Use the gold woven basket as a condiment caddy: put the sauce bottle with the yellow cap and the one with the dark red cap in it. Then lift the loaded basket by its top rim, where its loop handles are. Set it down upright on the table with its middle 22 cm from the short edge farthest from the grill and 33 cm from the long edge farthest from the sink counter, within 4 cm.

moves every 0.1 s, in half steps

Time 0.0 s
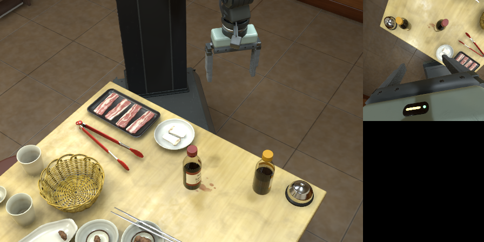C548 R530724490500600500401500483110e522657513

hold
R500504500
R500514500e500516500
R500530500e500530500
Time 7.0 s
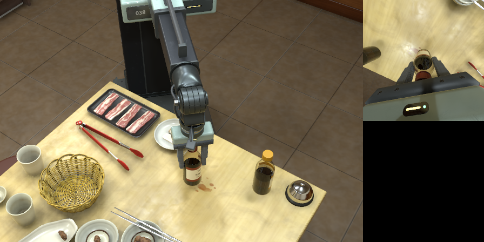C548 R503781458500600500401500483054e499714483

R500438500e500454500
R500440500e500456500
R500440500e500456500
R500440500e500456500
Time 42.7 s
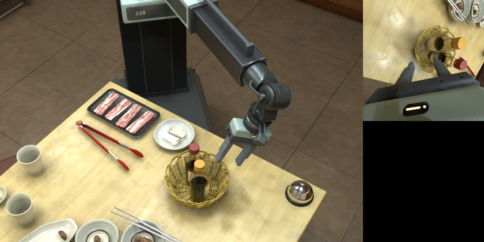C548 R529774456460591493410459485056e545713483

R500448500e500456500
R498446501e500456500
R500446500e500454500
R500452500e497454499
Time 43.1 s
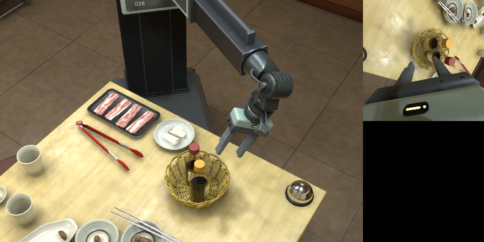C548 R529765456460591493410460485056e545703483

R500464500e493462498
Re496480499
R500496500
hold
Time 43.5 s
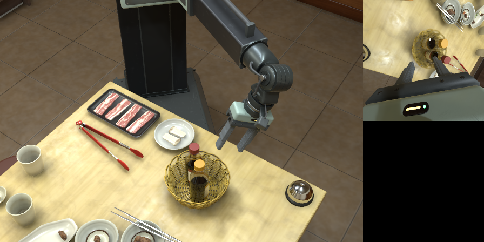C548 R529760456462592493409461485056e544698483

hold
hold
hold
hold
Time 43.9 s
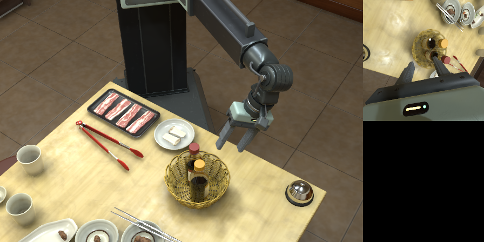C548 R529760456462592493409461485056e544698483

hold
hold
hold
hold
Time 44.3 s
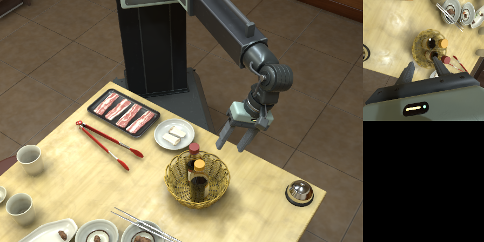C548 R529760456462592493409461485056e544698483

done
